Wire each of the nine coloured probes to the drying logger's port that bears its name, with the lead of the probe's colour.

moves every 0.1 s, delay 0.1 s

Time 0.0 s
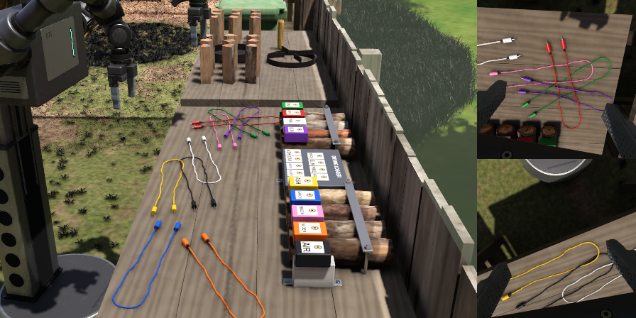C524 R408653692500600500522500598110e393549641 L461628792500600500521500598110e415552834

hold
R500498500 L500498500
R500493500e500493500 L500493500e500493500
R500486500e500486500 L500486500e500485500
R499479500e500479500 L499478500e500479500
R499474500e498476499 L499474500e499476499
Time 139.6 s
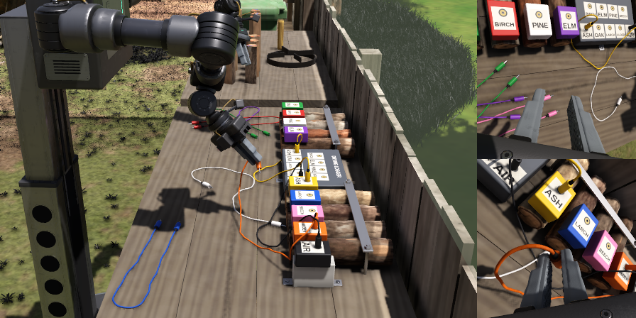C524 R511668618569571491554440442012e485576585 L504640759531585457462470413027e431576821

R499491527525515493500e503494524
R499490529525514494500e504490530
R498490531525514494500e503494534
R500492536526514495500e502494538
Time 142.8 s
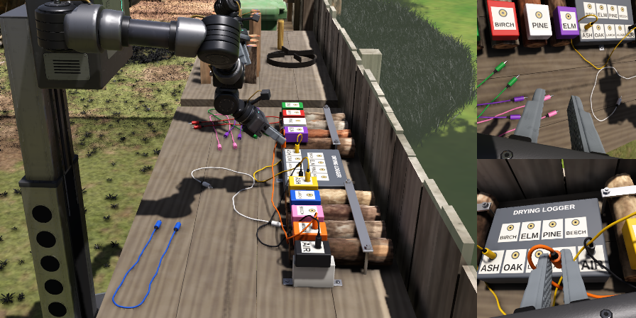C524 R535674658575565510514500401012e486586601 L504640759531585457462470412027e430576821

R523531501e495529499
R517525501501500501500e495525500
R512519500e496519502
R507512500500500500500
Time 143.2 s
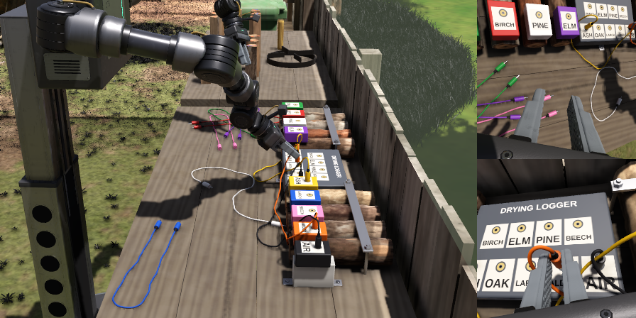C524 R543685658573567511514500401012e484596602 L504640759531585457462470412027e430576821

R502508501
R500505500
R499504500
R500504499
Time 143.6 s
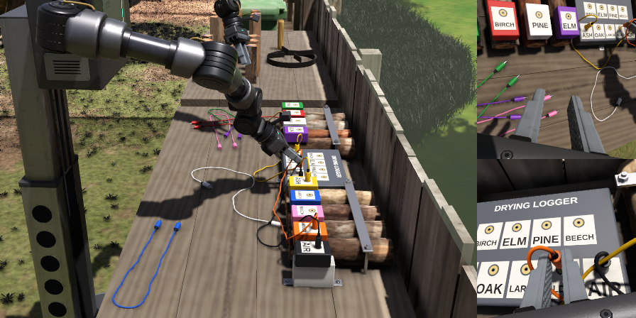C524 R545688659573567511514500401012e483598603 L504640759531585457462470413027e430576821

R500505499
R500506499
R499506500e498507500
R499507500e497509498
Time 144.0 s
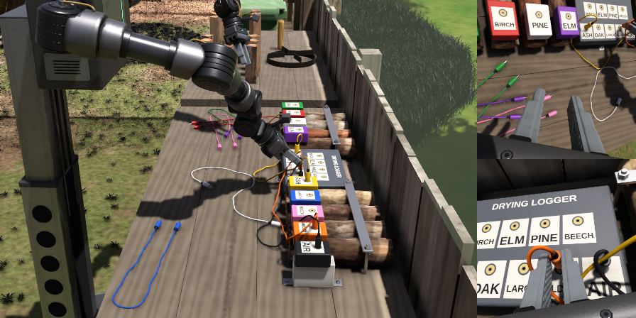C524 R545689659574566511514500401012e483600603 L504640759531585457462470413027e431576821

R501506500
hold
hold
hold
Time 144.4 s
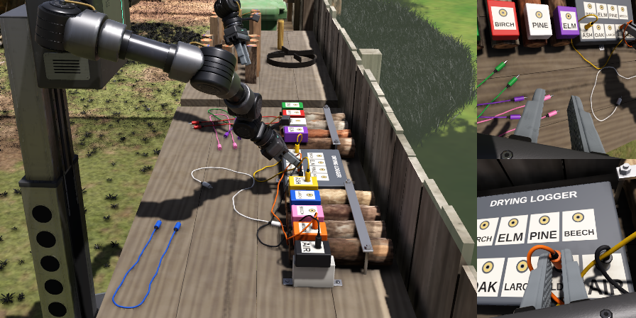C524 R544691659573567511514500401012e482601603 L504640759531585457462470413027e431576821

R501504500
R501508500
R500510500
R500513500
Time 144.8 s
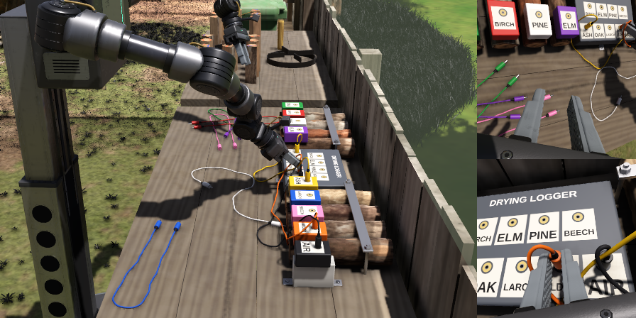C524 R545692659574566511514500401012e482602603 L504640759531585457462470413027e431576821

R500515500
R500515500e496512500
hold
hold
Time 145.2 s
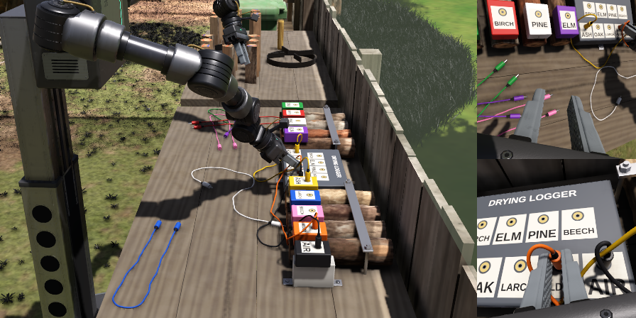C524 R545693659576564511514500401012e481605603 L503640759531585457462470413027e431576821

R500512501
R500509501e498505496
R500505501 L503501501
R500502500
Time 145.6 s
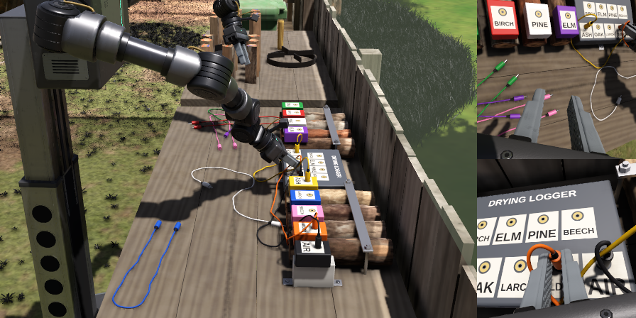C524 R545693659575565510514500401012e481605601 L504640759531585457462470413027e430576821

hold
L501500499
hold
hold
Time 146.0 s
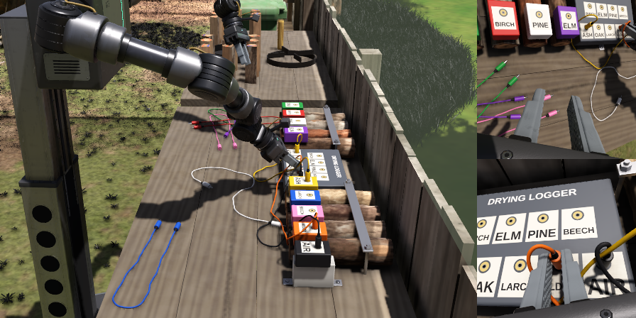C524 R545693659574566511514500401012e481605601 L504640759531585457462470413027e431576821

hold
R501500500500500500500
hold
hold
hold
R500500500
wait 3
R500500500500500500514
hold
hold
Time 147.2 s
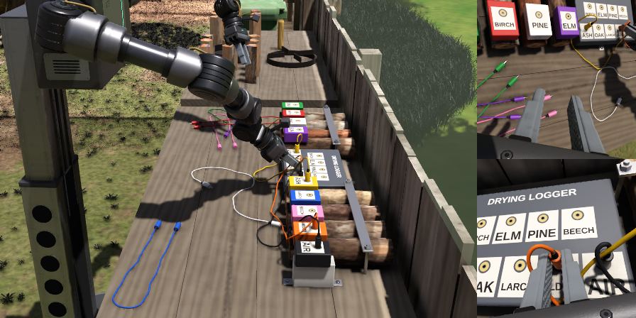C524 R545693659574566511514500401012e481605601 L504640759531585457462470413027e431576821

hold
hold
hold
R499499500
R496498499
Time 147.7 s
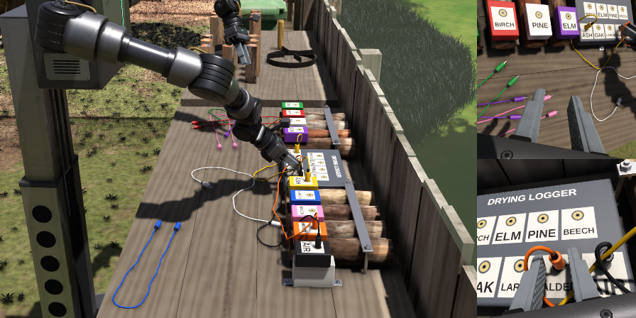C524 R544693659574566511514500401026e481605601 L504640759531585457462470413027e431576821

R493494499500499501500
R488489498
R484482498
R480473497498499500500
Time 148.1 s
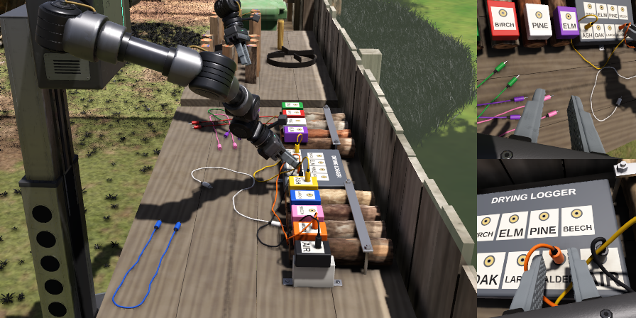C524 R540689658573567511515500401026e482602597 L504640759531585457462470413027e431576821

R479465497495496500500
R480461497487490502500
R483462495480485503500
R486468490477482503500e507464505
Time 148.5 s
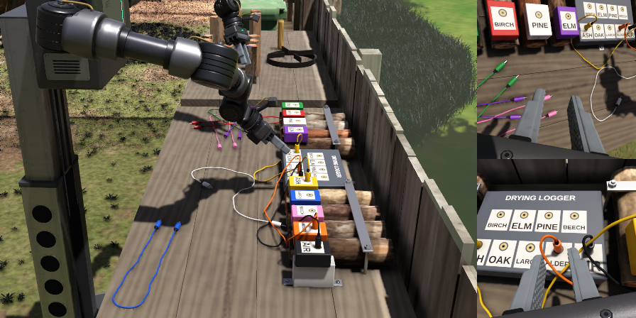C524 R532674656571570509527486405026e485592593 L504640759531585457462470413027e431576821

R487477485476480504500
R489486480476480505500
R490493477477480505500
R491497477478480505500
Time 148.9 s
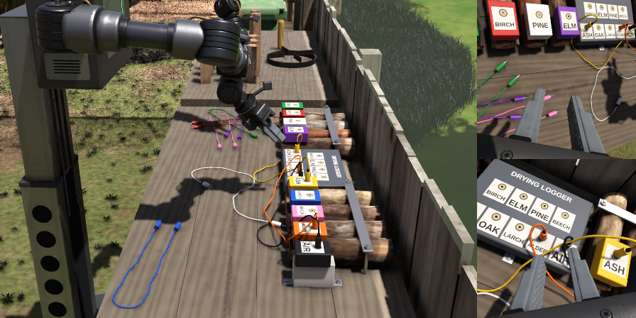C524 R527667650565576505553460425026e486579593 L504640759531585457462470413027e431576821

R492500479479479505500
R494501481479478506500
R494503481479478506500
R494503482480478506500
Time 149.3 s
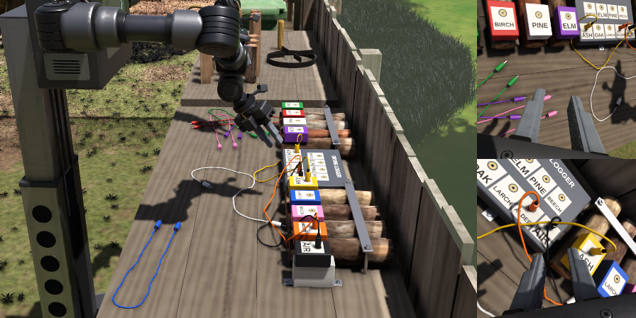C524 R525667641558581500574447459026e486573592 L504640759531585457462470413027e431576821

R494504482481478506500
R495504482481477507500
R495504482482477507500e499494494
R495504482482477508500e498498491
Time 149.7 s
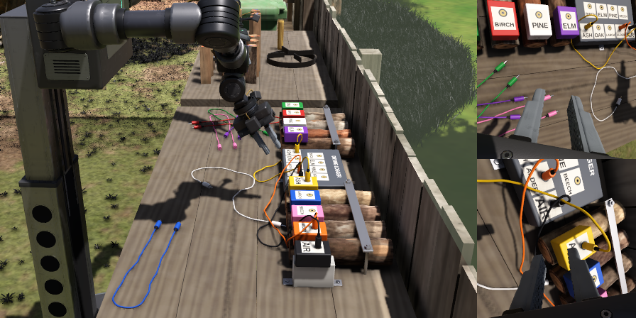C524 R523669634551586496586449499026e486568591 L504640759531585457462470413027e431576821

R494505481483476508500
R494505481484475508500e498499488
R494505480484475508500e498502487
R494507478484475509500e498504487
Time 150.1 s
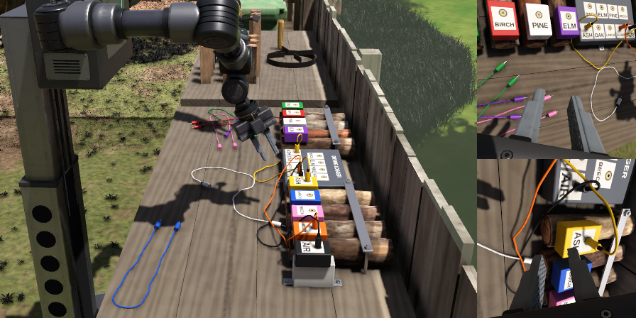C524 R520671626544590491584463540026e485569586 L504640759531585457462470413027e431576821

R493508478485476509500e497508485
R492512475486475510500
R492515474487475510500
R493519473487475509500
